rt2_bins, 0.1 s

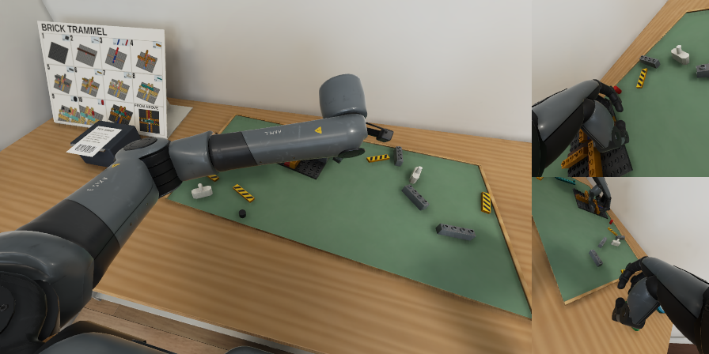R 383 -453 122, 0 0 -100, 90 44 1, 7, tips 17 30 108, 25 63 109, 6 44 75, -13 40 66. L 610 -63 56, -2 1 -100, -96 29 2, 7, tips 17 -30 107, 25 -63 109, 6 -44 75, -13 -40 67. Base. Camera 128 19 457, 66 16 -73, 24 -97 0

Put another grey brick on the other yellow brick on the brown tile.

0 128 128 128 128 128 128 238 128 128 128 128 128 128 128 128 128 128 128 128 120 108 128 129 129 114 236 128 128 128 128 128 128 128 128 128 128 128 128 128 128 128
